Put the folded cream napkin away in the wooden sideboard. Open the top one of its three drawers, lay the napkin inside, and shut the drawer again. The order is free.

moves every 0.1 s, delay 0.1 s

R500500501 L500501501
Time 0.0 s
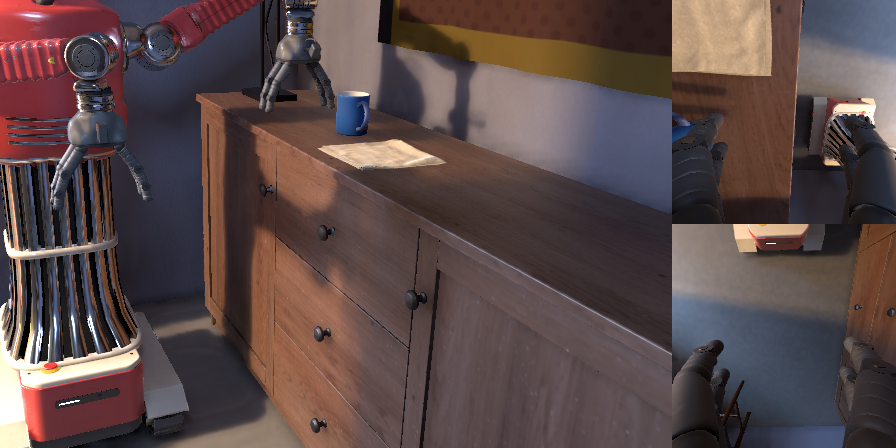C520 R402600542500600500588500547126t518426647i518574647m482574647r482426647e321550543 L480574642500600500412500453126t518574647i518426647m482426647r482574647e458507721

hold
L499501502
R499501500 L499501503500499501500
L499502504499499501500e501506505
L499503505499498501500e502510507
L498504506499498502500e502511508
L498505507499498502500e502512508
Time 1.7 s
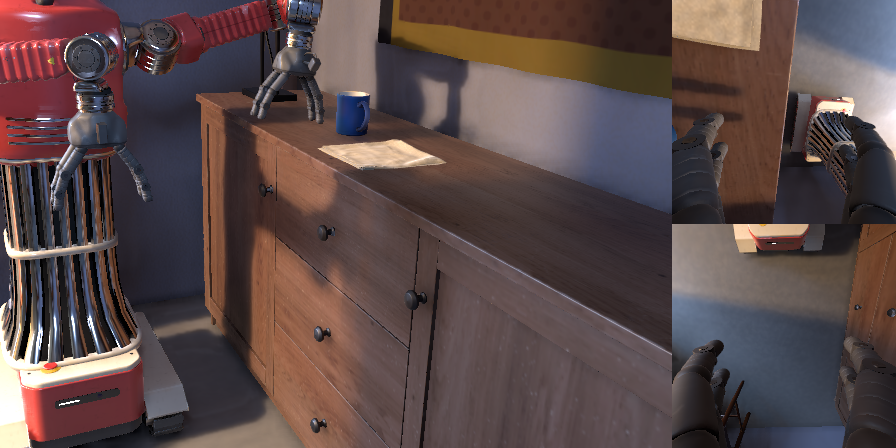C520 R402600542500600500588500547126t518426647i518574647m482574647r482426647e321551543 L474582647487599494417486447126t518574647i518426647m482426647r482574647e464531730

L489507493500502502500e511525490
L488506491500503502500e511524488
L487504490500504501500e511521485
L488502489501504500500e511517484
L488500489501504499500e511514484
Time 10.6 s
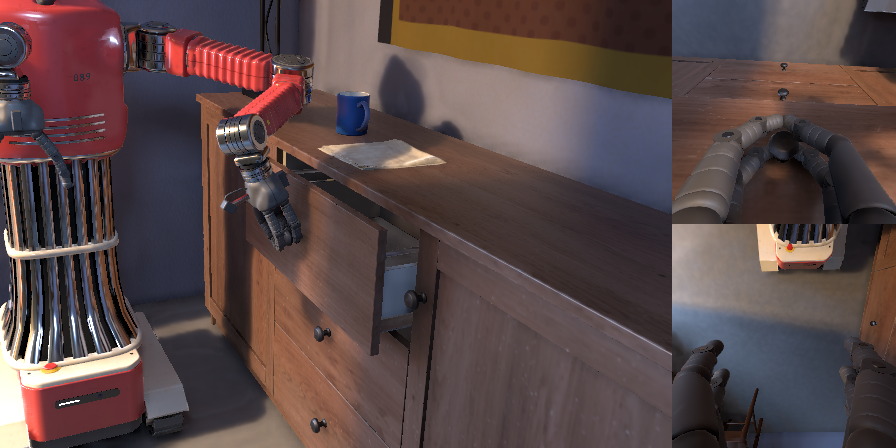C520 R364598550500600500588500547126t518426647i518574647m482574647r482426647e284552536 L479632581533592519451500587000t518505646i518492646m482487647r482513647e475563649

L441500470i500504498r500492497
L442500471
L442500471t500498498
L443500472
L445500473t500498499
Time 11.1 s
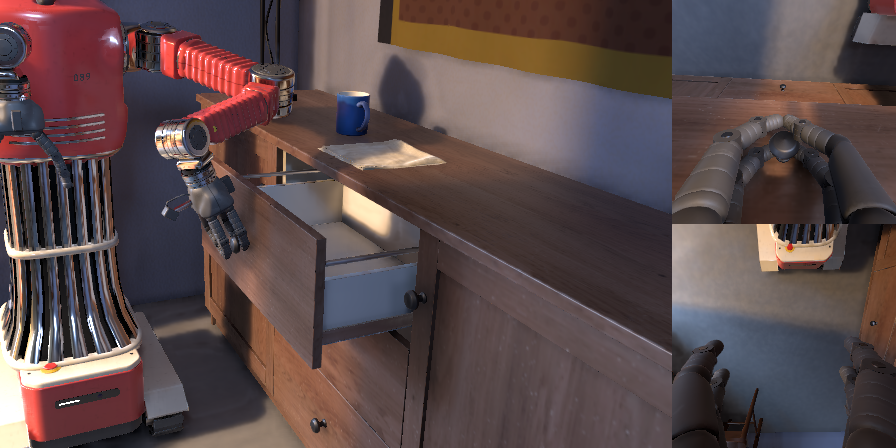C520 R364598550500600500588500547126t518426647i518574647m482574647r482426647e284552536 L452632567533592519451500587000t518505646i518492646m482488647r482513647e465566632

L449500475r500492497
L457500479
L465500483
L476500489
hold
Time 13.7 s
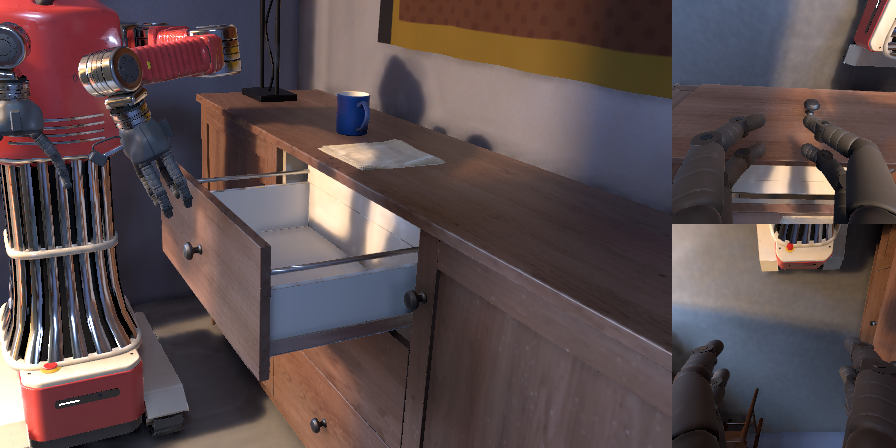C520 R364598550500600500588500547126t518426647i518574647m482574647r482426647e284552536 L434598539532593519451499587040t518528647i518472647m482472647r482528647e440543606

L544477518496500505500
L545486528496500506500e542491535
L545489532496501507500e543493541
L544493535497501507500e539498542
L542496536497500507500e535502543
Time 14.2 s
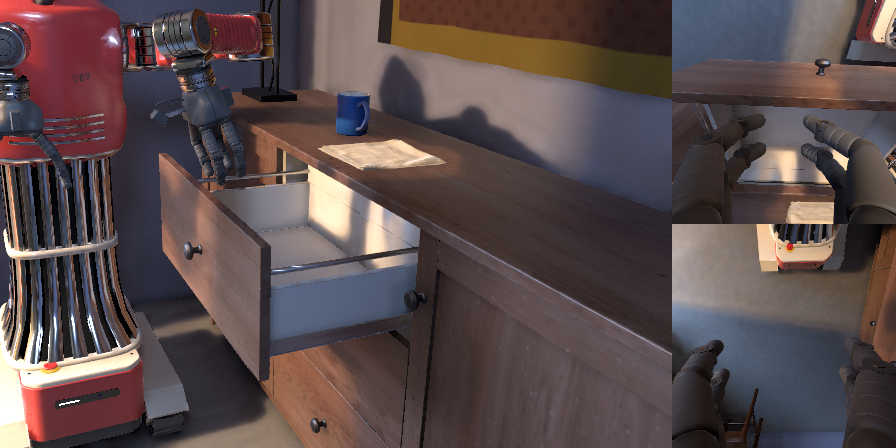C520 R364598550500600500588500547126t518426647i518574647m482574647r482426647e284552536 L456587548523597512452501588040t518528647i518472647m482472647r482528647e457538622

L541497537496500507500e532502544
L541497538496500507500
L541497537497501507500
L542497537497501507500
L542497537497500507500
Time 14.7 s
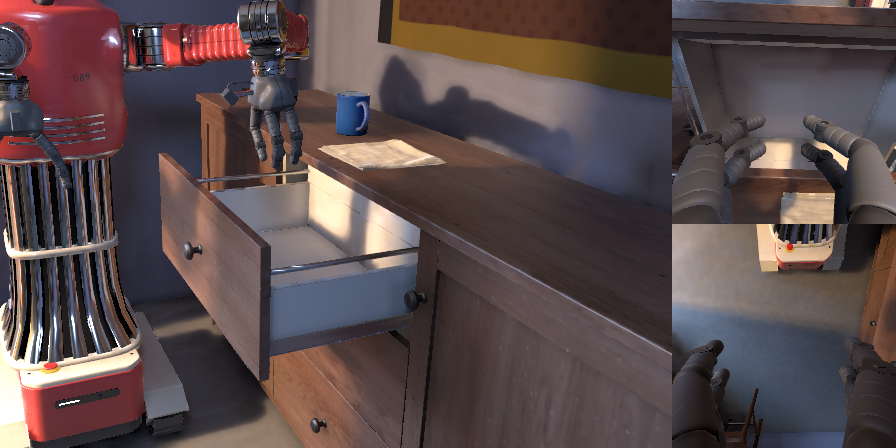C520 R364598550500600500588500547126t518426647i518574647m482574647r482426647e284552536 L478585567510599505453501588040t518528647i518472647m482472647r482528647e473540645

L542497537497500507500e513503536
L542497537497500505500e510500534
L541497536498500503500e507500531
L541496536499500502500e505500525
L541500535e503501522
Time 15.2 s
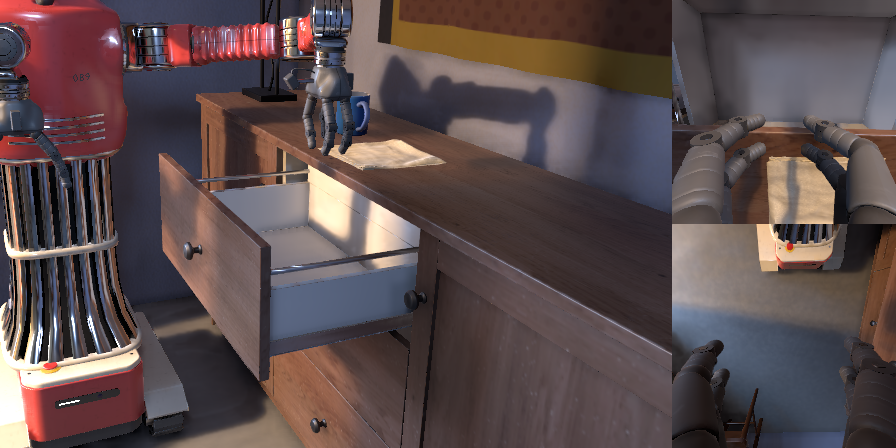C520 R364598550500600500588500547126t518426647i518574647m482574647r482426647e284552536 L500583587500600499453501588040t518528647i518472647m482472647r482528647e480542665

L542503533
L542506532
L542511530
L538514524
L531513519
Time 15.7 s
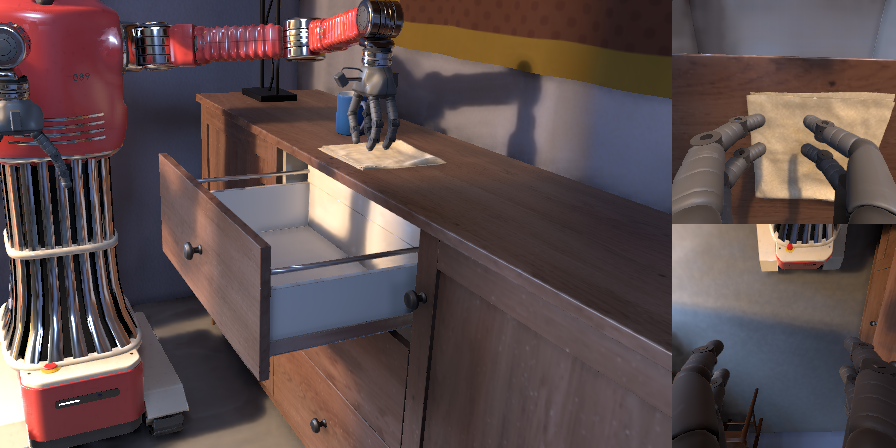C520 R364598550500600500588500547126t518426647i518574647m482574647r482426647e284552536 L520584603499600499453500588040t518528647i518472647m482472647r482528647e481543673

L524511514
L512506507
L503502503
hold
hold
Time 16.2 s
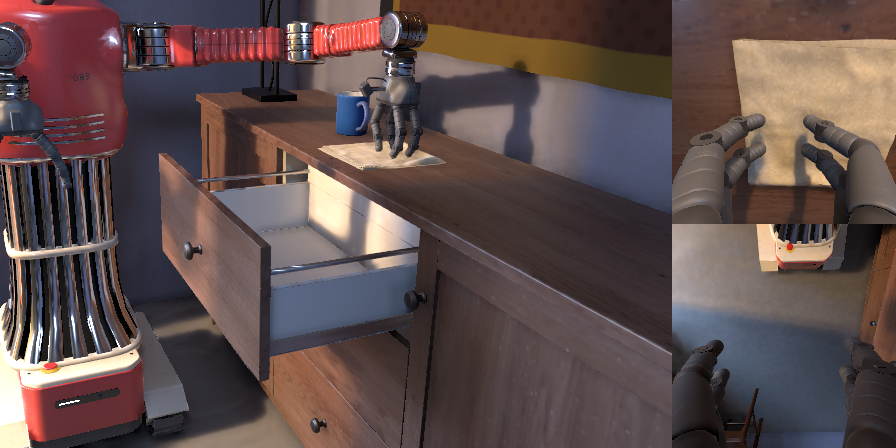C520 R364598550500600500588500547126t518426647i518574647m482574647r482426647e284552536 L532589610499600499453500589040t518528647i518472647m482472647r482528647e481545673

L500501500
L499503500
L499505500500501499500
L499506500
L499506500
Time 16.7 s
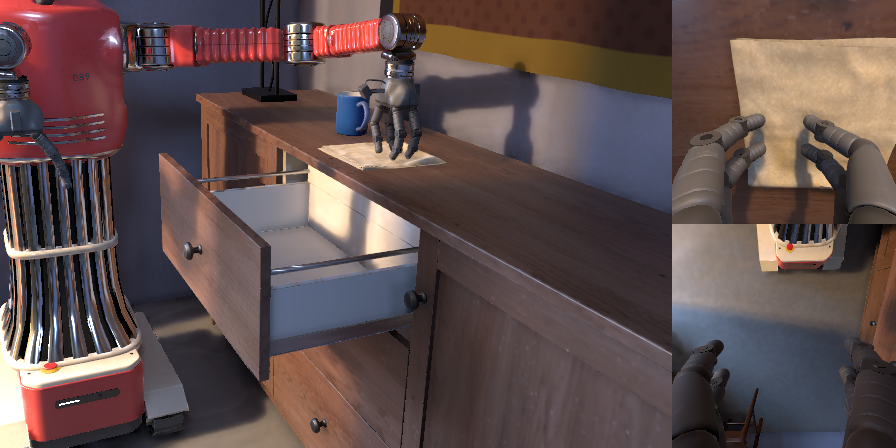C520 R364598550500600500588500547126t518426647i518574647m482574647r482426647e284552536 L532590610500600499454501589040t518528647i518472647m482472647r482528647e481545673

L499506500501501500500
L499506500
L499507500
L500507501
L500509501
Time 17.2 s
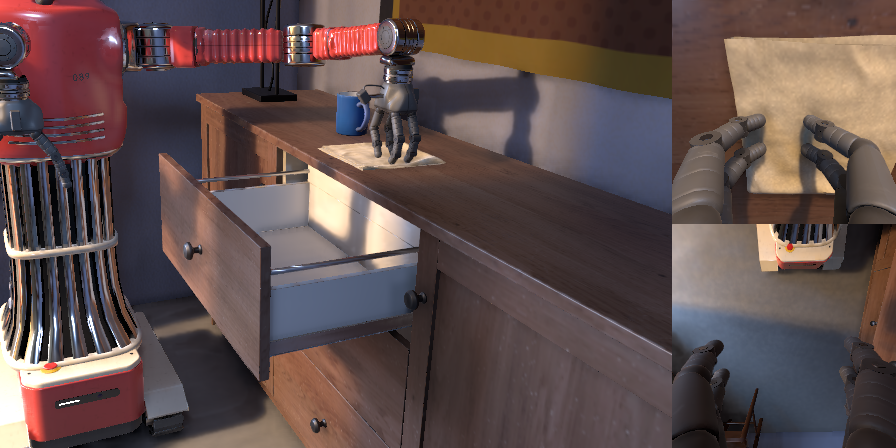C520 R364598550500600500588500547126t518426647i518574647m482574647r482426647e284552536 L532592610500600500455500589040t518528647i518472646m482472646r482528647e481546673

L500501500
hold
hold
hold
hold
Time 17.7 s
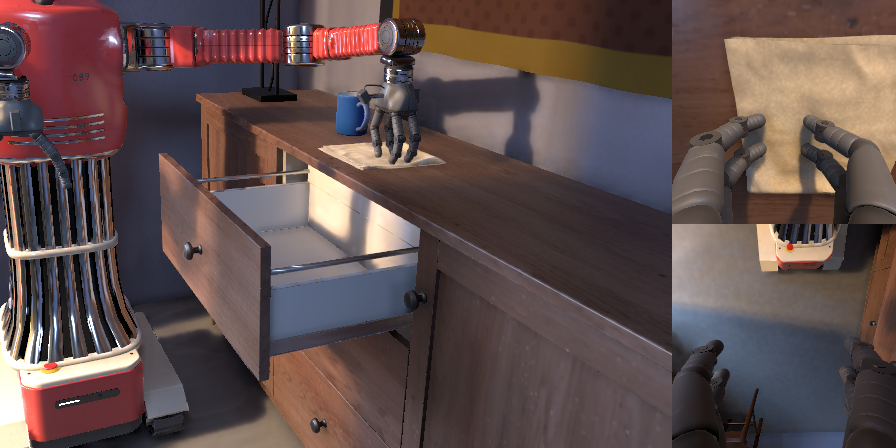C520 R364598550500600500588500547126t518426647i518574647m482574647r482426647e284552536 L532592610500600500455500589040t518528647i518472647m482472646r482528647e481546673

hold
L499502501t500496500i500504500m500503500r500497500
Lt500494500i500505500m500505500r500495500
Li500505500r500495500
Lt500494500i500505500m500505500r500495500
L500502501t500494500i500505500m500505500r500495500
Lt500494500i500505500m500505500r500495500
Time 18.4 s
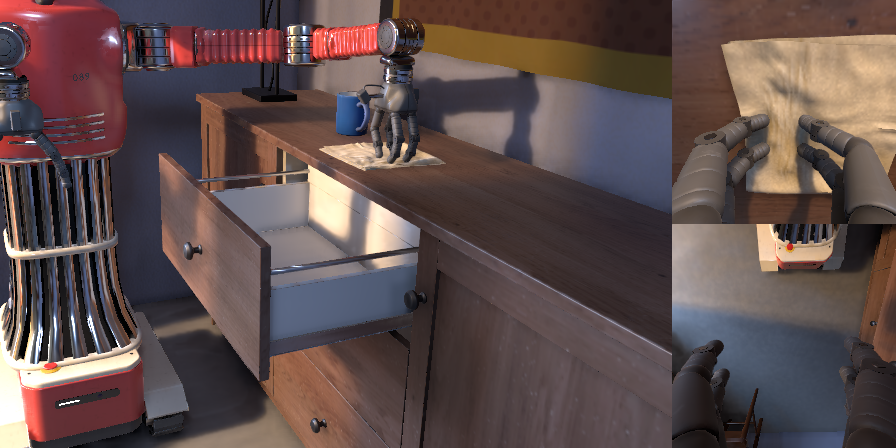C520 R364598550500600500588500547126t518426647i518574647m482574647r482426647e284552536 L532592610500600500455500589029t518522647i518477647m482477646r482523647e481546673

Lt500494500i500505500m500505500r500495500
Lt500494500i500505500m500505500r500495500
Lt500494500i500505500m500505500r500495500
Lt500494499i500505500m500505500r500495500
Lt500494500i500505500m500505500r500495500
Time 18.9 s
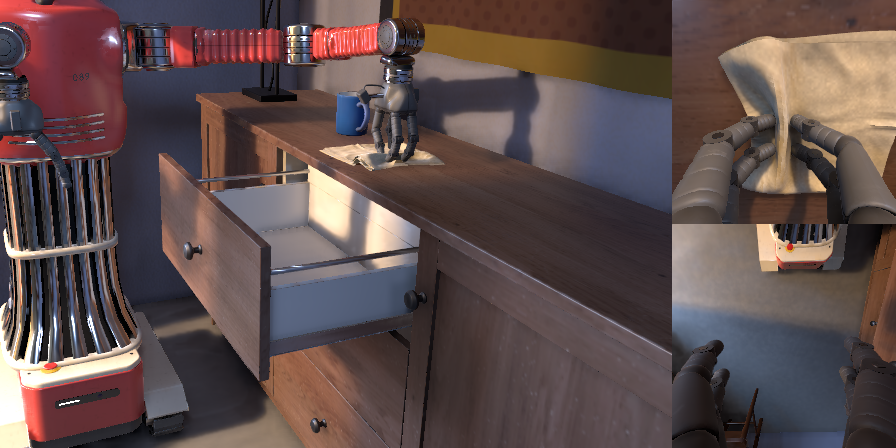C520 R364598550500600500588500547126t518426647i518574647m482574647r482426647e284552536 L532592610500600500455500589013t518513647i518484647m482484647r482516647e481546673

Lt500495500i500505500m500505500r500495500
Lt500495500i500505500m500505500r500495500
Lt500494500i500505500m500505500r500495500
Lt500494500i500506500m500506500r500495500
L499502501t500498499i500504499m500507499r500494499
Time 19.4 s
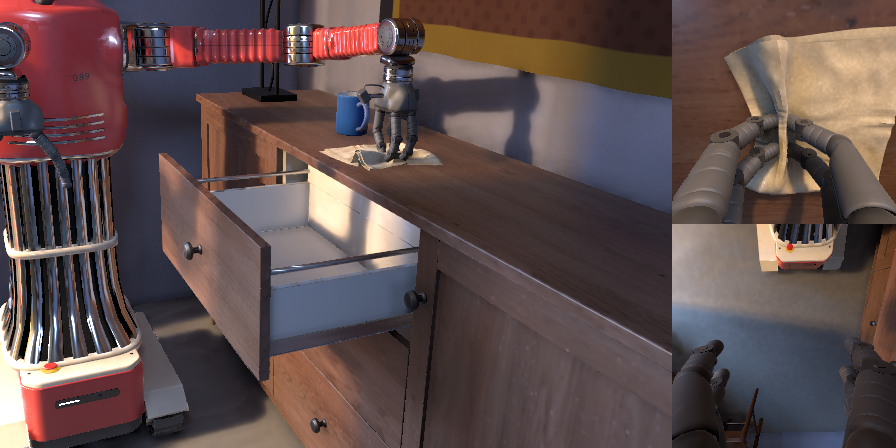C520 R364598550500600500588500547126t518426647i518574647m482574647r482426647e284552536 L532592610500600500455500589002t518506648i518488647m482489647r482510647e481546673

L495496502i500503499m500508499r500493500
L490487503m500504498r500493499
L484475504t500497499i500504498m500505498r500497498
L480468505t500484492i500524488m500524487r500478487
L475465506500499500500t500472482i500540473m500541472r500461472
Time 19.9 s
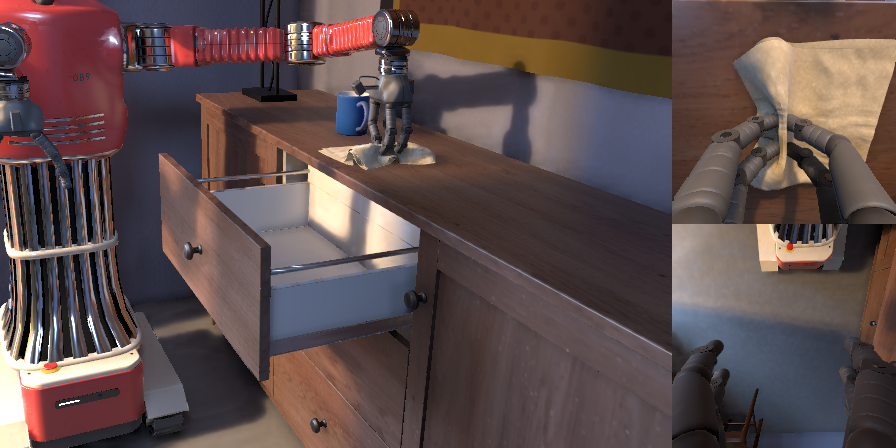C520 R364598550500600500588500547126t518426647i518574647m482574647r482426647e284552536 L529588610500600500455500589002t518506647i518488648m482490648r482508649e481545676

L471462508t500464473i500550458m500551457r500452458
L468461508m500550457
L467462508e499488510
Re500499500 L468466507i500550459e498486509
L473472507e497485508
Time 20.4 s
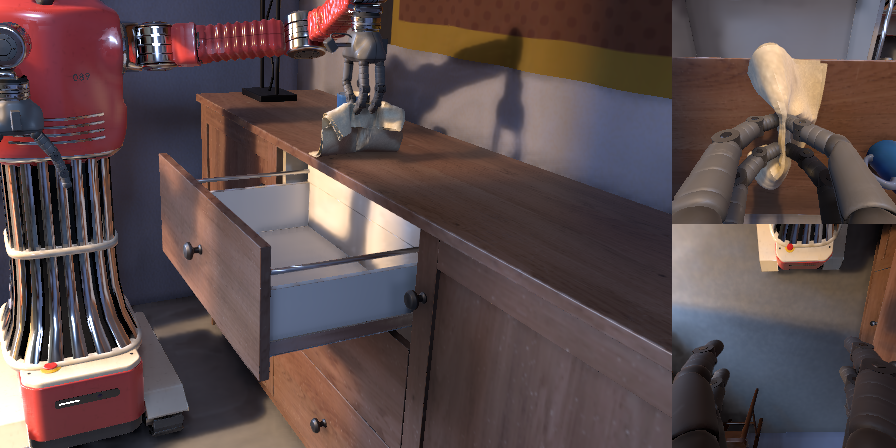C520 R364598550500600500588500547126t518426647i518574647m482574647r482426647e284552536 L513567614501600500454500589000t518505647i518489647m482491647r482507647e481540683

L484484504e498490504
L494495502e499495501
L499501501e500499499
Le500500499
hold
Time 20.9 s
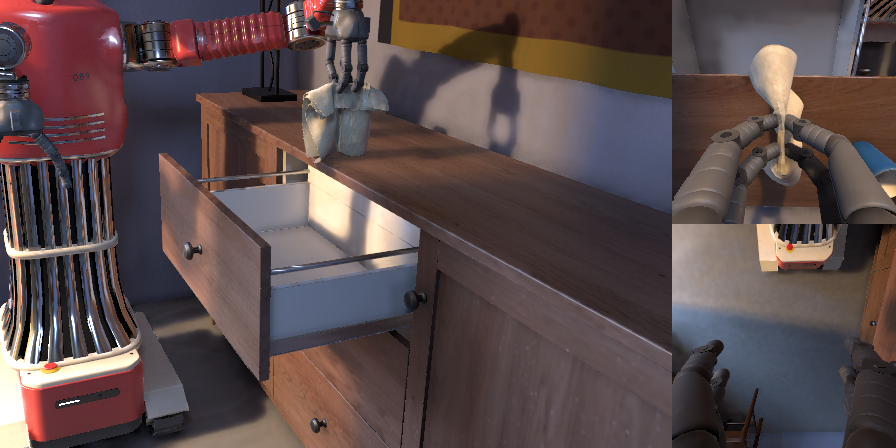C520 R364598550500600500588500547126t518426647i518574647m482574647r482426647e284552536 L505559615500600500454500589000t518505647i518489647m482491647r482507647e480536685

hold
hold
hold
hold
hold
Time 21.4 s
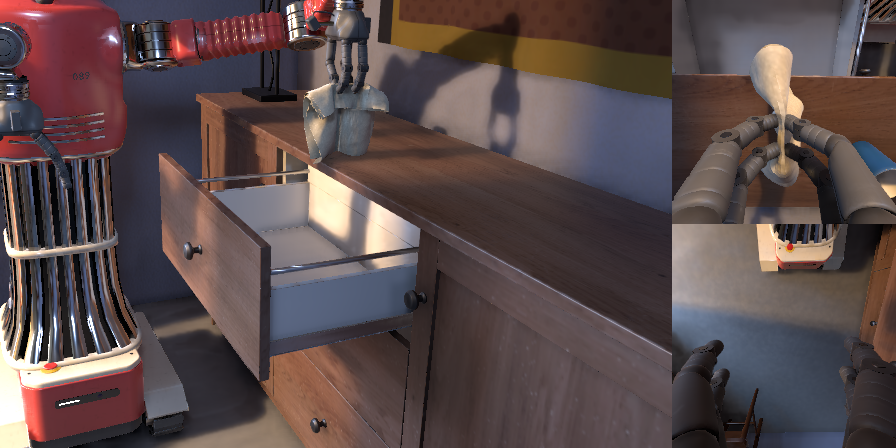C520 R364598550500600500588500547126t518426647i518574647m482574647r482426647e284551536 L505559615500600500454500589000t518505647i518489647m482491647r482507647e480536685

hold
hold
hold
hold
hold
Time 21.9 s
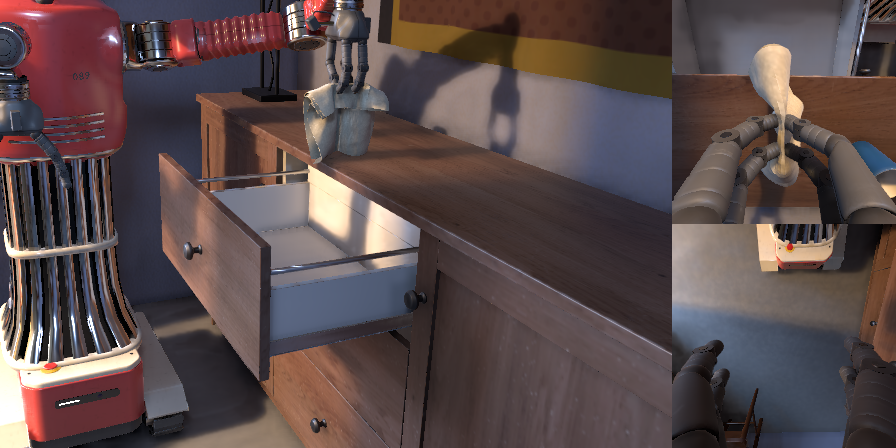C520 R364598550500600500588500547126t518426647i518574647m482574647r482426647e284551536 L505559615500600500454500589000t518505647i518489647m482491647r482507647e480536685

hold
L486500493499500499500
L471500485498500499500
L461499480497500499500
L458499478496500499500e499495492
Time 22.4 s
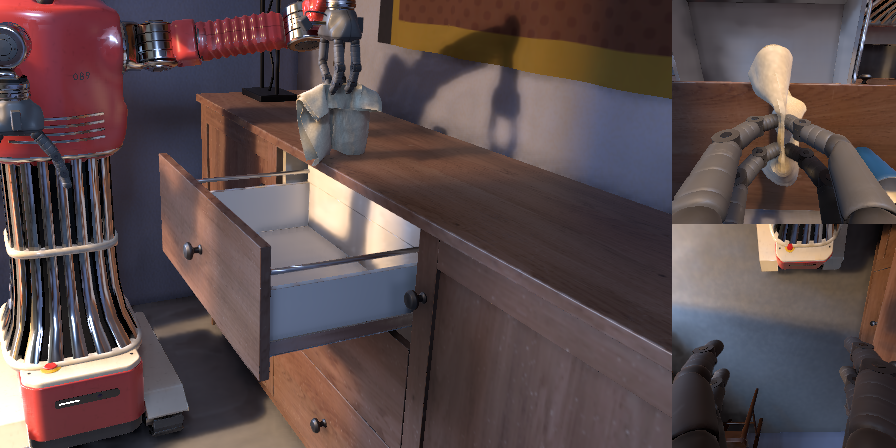C520 R364598550500600500588500547126t518426647i518574647m482574647r482426647e284551536 L500559612501600499454502589000t518505647i518489647m482491647r482507647e480536684

L455501476496500498500e499495490
L452504475496500498500e499496487
L455513476495499498500e499498487
L458524477495500499500
L468538482495500499500
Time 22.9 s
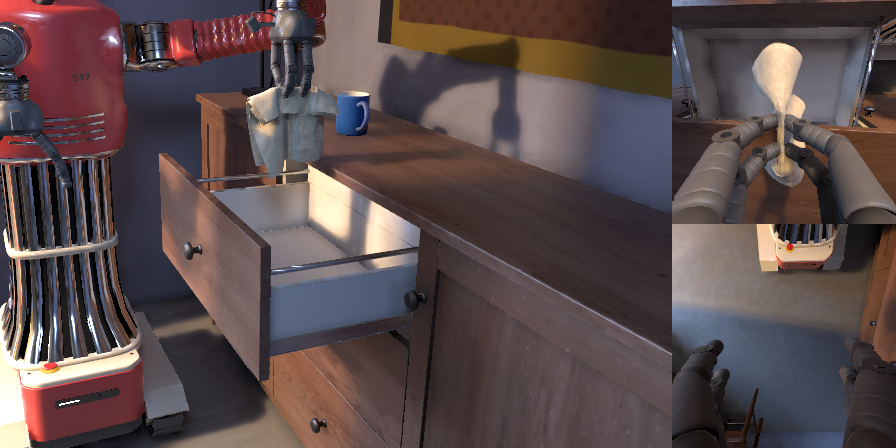C520 R364598550500600500588500547126t518426647i518574647m482574647r482426647e284552535 L477561598505600492454510588000t518504646i518488647m482491647r482507647e480534679

L478547487496500499500
L489553494496500499500
L497555497497500499500e502516508
L500558499
L501556499
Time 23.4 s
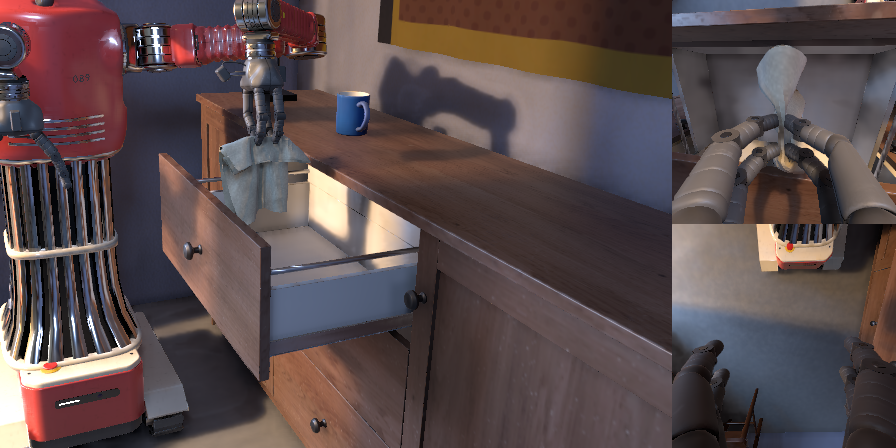C520 R364598550500600500588500547126t518426647i518574647m482574647r482426647e284552536 L467585592508599486454516587000t518504646i518488647m482491647r482507647e481542679

L502558496
L505555491499500500500
L509547482e500512486
L514543472
L519537463
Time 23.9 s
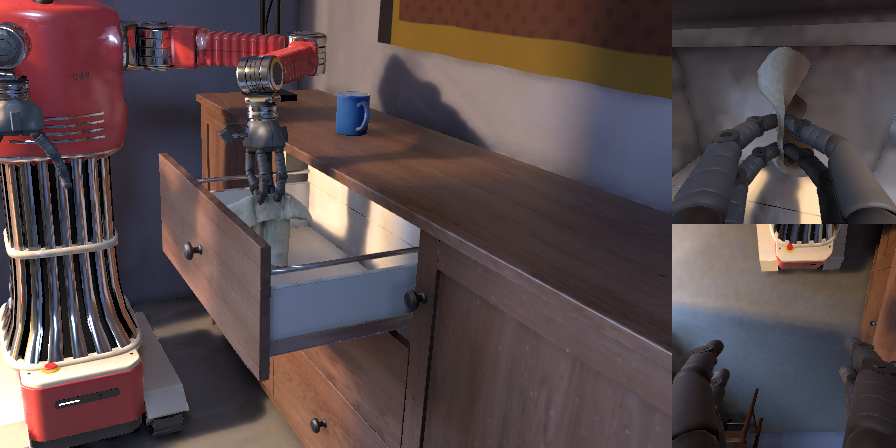C520 R364598550500600500588500547126t518426647i518574647m482574647r482426647e284552536 L469614587508599485454517587000t518504646i518488647m482491647r482507647e481551676

L519531462
L518527464
L517526467
L515523471
L513521474e490507472
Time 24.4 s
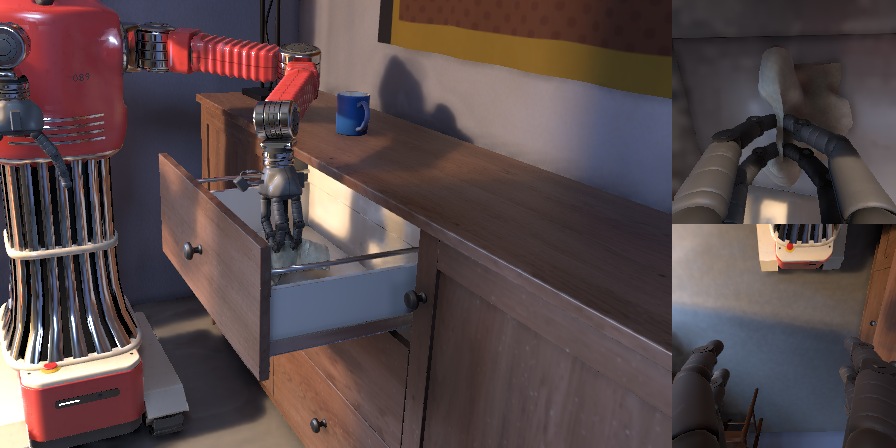C520 R364598550500600500588500547126t518426647i518574647m482574647r482426647e284552536 L479631568508599485454517587000t518504646i518488647m482491647r482507647e478558658

L510521480
L507522487
L502521495
L500519499501500500500
L500514502506500502500
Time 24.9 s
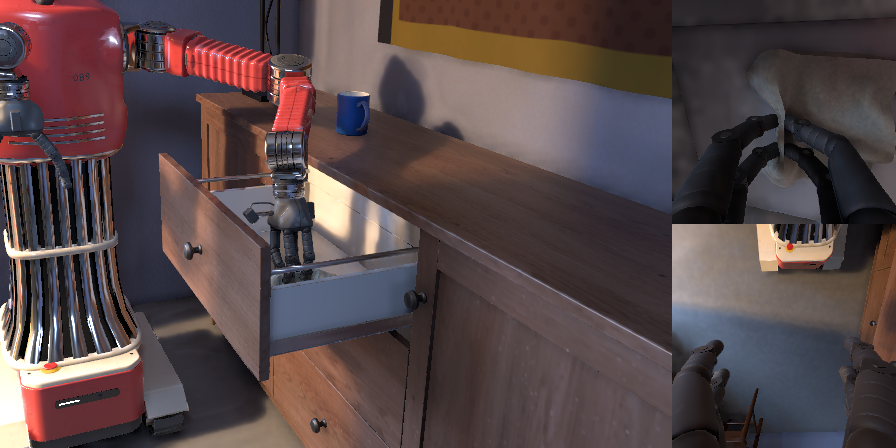C520 R364598550500600500588500547126t518426647i518574647m482574647r482426647e284552536 L484642559508599485454517587000t518504646i518488647m482491647r482507647e474563648

L500509501511500505500
L499506500514500507500
L499507500514500508500
L499505501509500505500
hold
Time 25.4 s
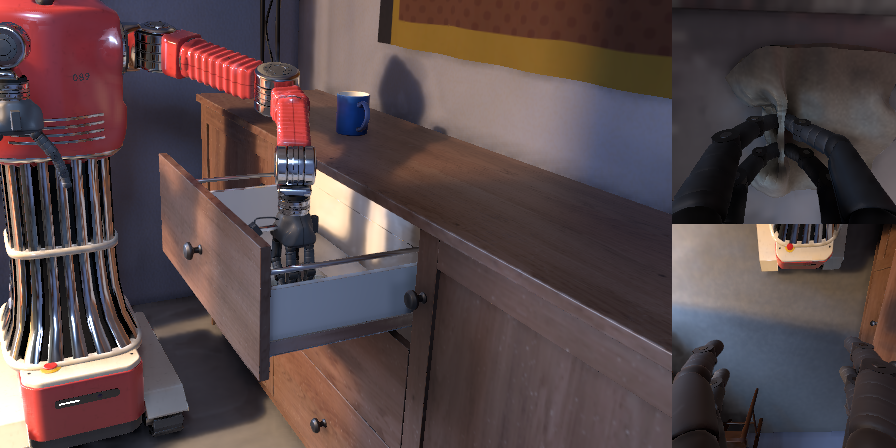C520 R364598550500600500588500547126t518426647i518574647m482574647r482426647e284552536 L484647560498600503453496588000t518504646i518489647m482491647r482507647e467567635

L499503502
hold
hold
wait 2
L501503500t500466474i500549460m500549459r500453460
L502503499t500478485i500537475m500536474r500466475
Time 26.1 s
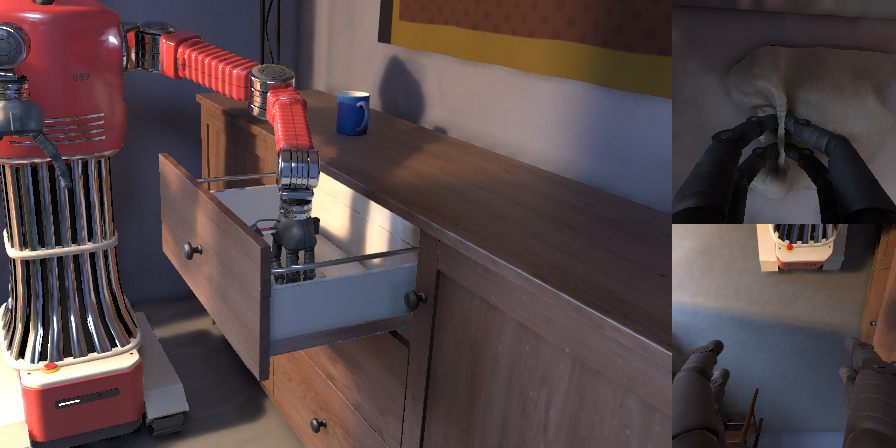C520 R364598550500600500588500547126t518426647i518574647m482574647r482426647e284552536 L484647560496600506453493588000t518505646i518489647m482491647r482507647e466568633

L502503498t500505497i500507494m500505494r500497495
L502503497t500525500i500482499m500480499r500522500
L502502497t500527501i500476501m500475500r500527501
L501500497t500521501i500476502m500473501r500526501
L502500497t500507500m500479500r500511500
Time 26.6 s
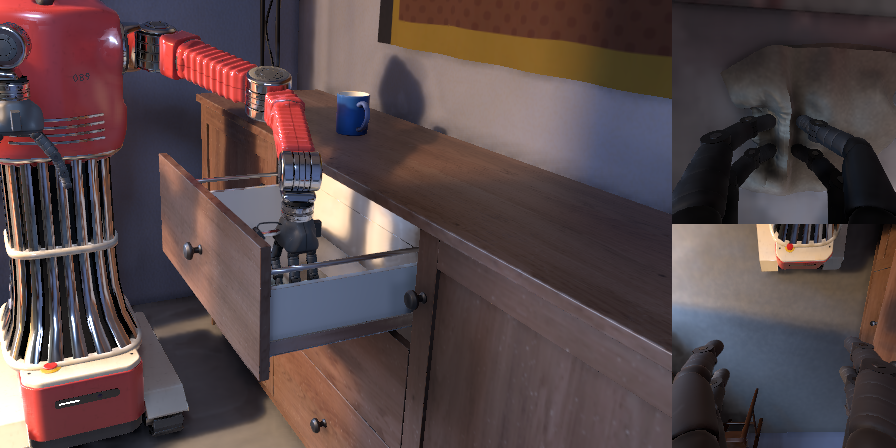C520 R364598550500600500588500547126t518426647i518574647m482574647r482426647e284552536 L485648558496600506453493588032t519526646i518478646m482480645r482522646e464568631

L502501496i500494500m500485500r500502500
L502501496t500499500i500502500m500497500r500497500
L502501497t500489498i500517497m500520498r500483497
L502501497t500478494i500533490m500538491r500469490
L501501497t500473491i500537485m500542485r500464485
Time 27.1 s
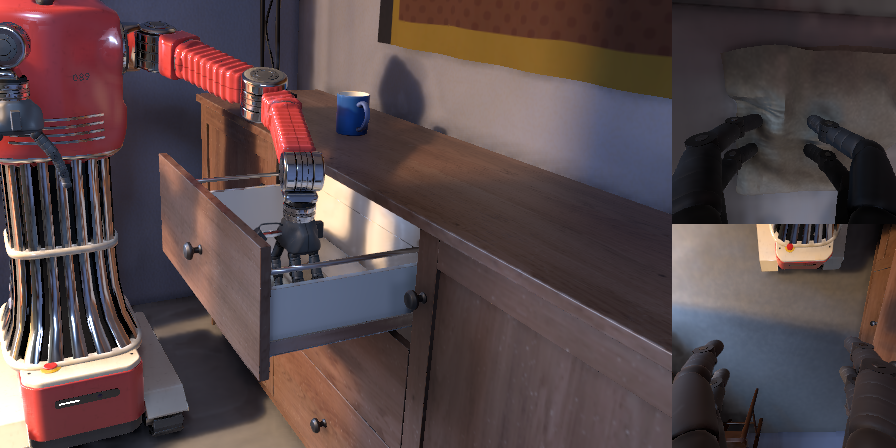C520 R364598550500600500588500547126t518426647i518574647m482574647r482426647e284552536 L486647557496600506453493588042t519530646i518472646m482466645r482528646e462569628

L501500496t500483495i500522492m500524492r500479492
L502500497t500495500i500504501m500506500r500494500
L502500497t500499501i500501502m500502502r500498502
L501499497t500500502i500499502m500500502r500500502
L499491500t500501502i500498502m500498502r500502502
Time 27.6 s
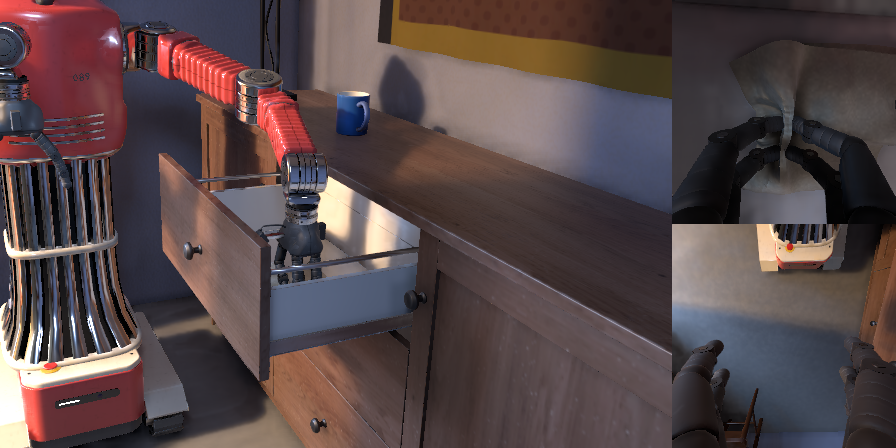C520 R364598550500600500588500547126t518426647i518574647m482574647r482426647e284552536 L487647555496600506453493588002t519512643i518493641m482491642r482509642e459569625

L497480503t500502502i500497502m500497502r500503502
L495467505i500497502m500497502e516478515
L492458506t500501501i500497502r500502502e516473516
L490450508500500499500i500497502m500498502r500502502e517471517
L489449509501500498500t500506501i500490502m500492502r500508502e513472515
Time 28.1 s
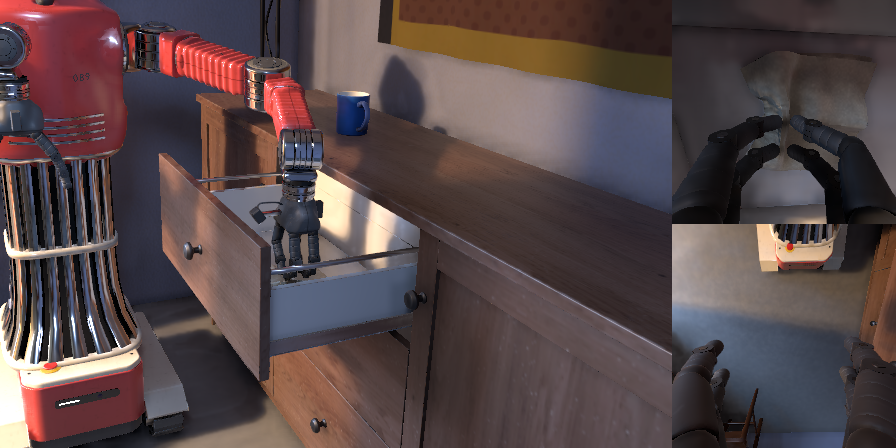C520 R364598550500600500588500547126t518426647i518574647m482574647r482426647e284552536 L485634556497600506453493588008t519514645i518490645m482488645r482512645e465561630

L487448508502500495500t500509501i500488501m500490501r500511501e509471511
L483446506503500492500t500511501i500487501m500488501r500512501e504470506
L476450504504501490500t500511500i500488500m500488500r500512500e498471499
L469454501505501489500t500509500i500490500m500490500r500510500
L461462497505501488500
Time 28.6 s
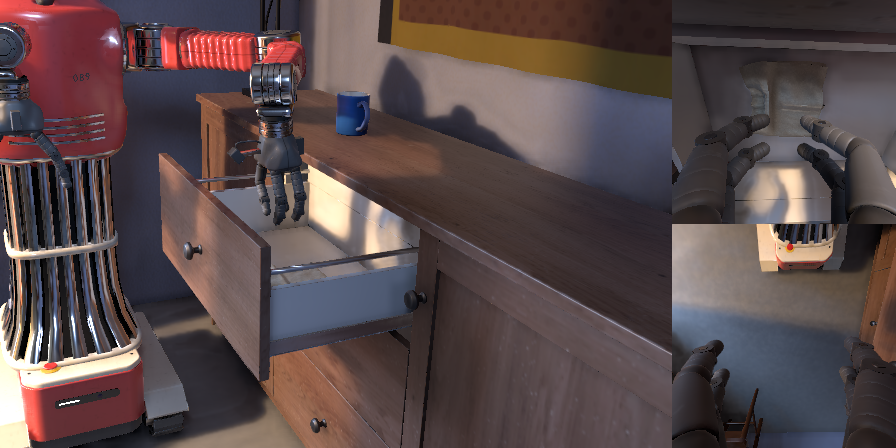C520 R364598550500600500588500547126t518426647i518574647m482574647r482426647e284552536 L477607559508599509453495588036t519527647i518475647m482474647r482526647e469546635

L453470494505500488500
L448482490505500488500
L444492488505501488500e469487466
L445501486504501488500e463483465
L445507486504501488500e456481464
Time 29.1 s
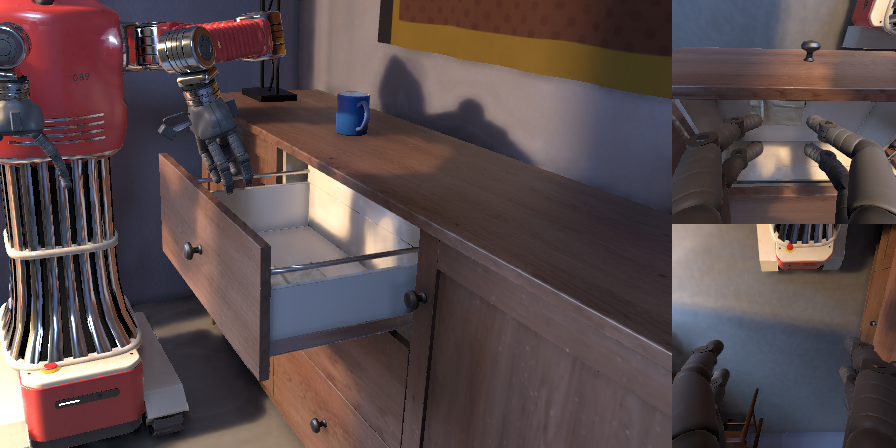C520 R364598550500600500588500547126t518426647i518574647m482574647r482426647e284552536 L453593555530594518454498588047t519532647i518468646m482468647r482532647e459537623

L450519488504500489500e456491467
L459532491504500490500e461507471
L478544495503501493500e475521479
L495547500501501496500e490524489
L508540505500500498500
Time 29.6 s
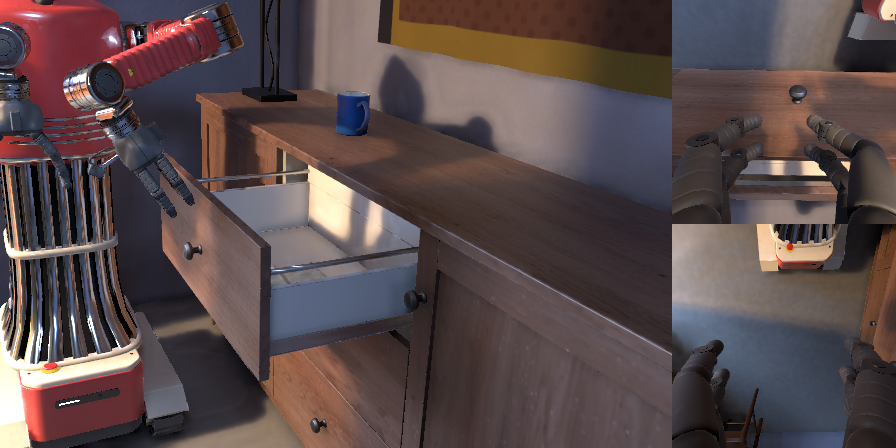C520 R364598550500600500588500547126t518426647i518574647m482574647r482426647e284552536 L431605549547585524454500589047t519532647i518468646m482468647r482532647e439537606

L513527508
L510513506
L504505503
hold
hold
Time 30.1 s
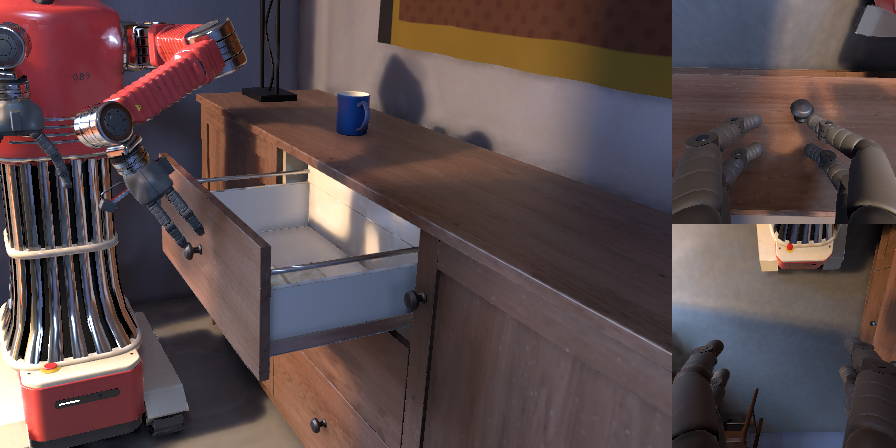C520 R364598550500600500588500547126t518426647i518574647m482574647r482426647e284552536 L435618551549584525454500589047t519532647i518468646m482468647r482532647e441543607

L508500505
L517500510
L528500515
L541501520e527493521
L556500527e533491527
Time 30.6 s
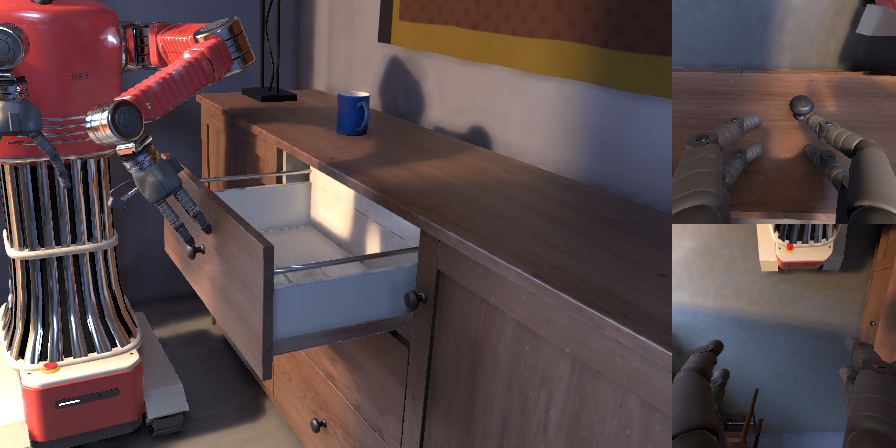C520 R363599549500600500588500547126t518426647i518574647m482574647r482426647e284552536 L440618554547585524454501589047t519532647i518468646m482468646r482531645e445543610

L558500529e535493532
L559500530e535495535
L560500530r500501502e532495535
L560500530m500499501e529495535
L558501529m500498501r500501502e525497533
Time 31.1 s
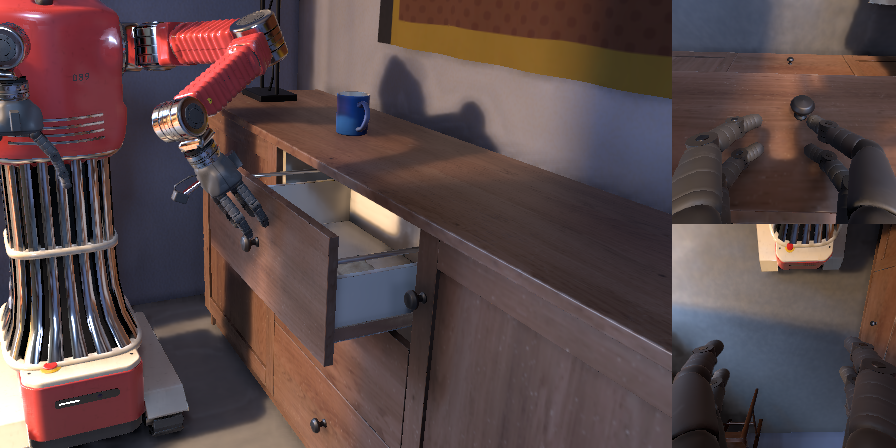C520 R364598550500600500588500547126t518426647i518574647m482574647r482426647e284552536 L465618567547585524454501589047t519532647i518468646m482469646r482532646e460540625

L558501530e524498535
L558501530e522499535
L553501527m500497500e518499531
L546501524
L538501520
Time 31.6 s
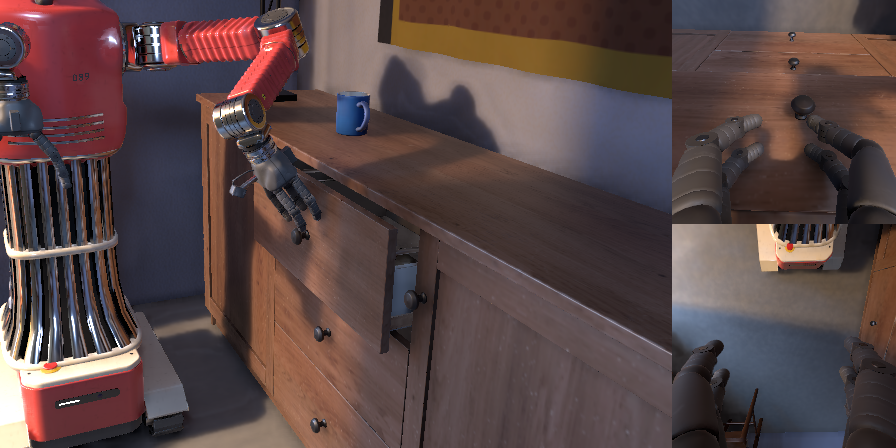C520 R364598550500600500588500547126t518426647i518574647m482574647r482426647e284552536 L488617579547585524453500589047t519532647i518468646m482469647r482532647e471539640

L531501516m500497500
L522501512
L517501509m500497501
L515501508
L515501509
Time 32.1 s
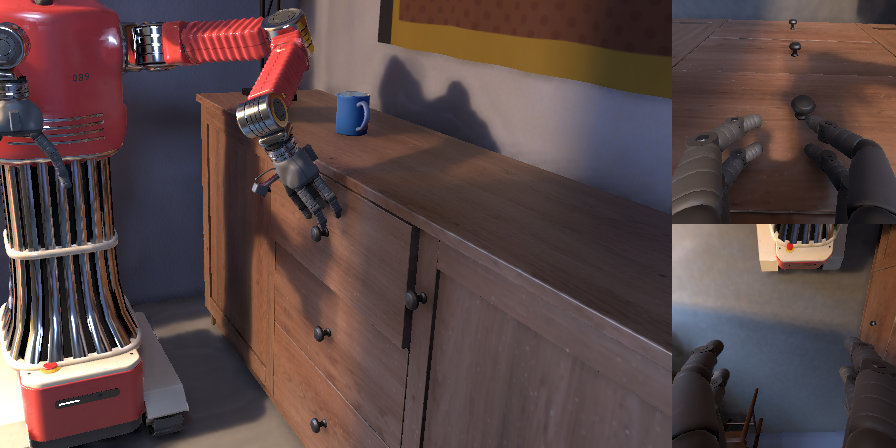C520 R364598550500600500588500547126t518426647i518574647m482574647r482426647e284552536 L497617583547585524453501588047t519532647i518468646m482468646r482533647e473540646

L515501509
L515501509
L515501508
L514501508
L512501507r500500501
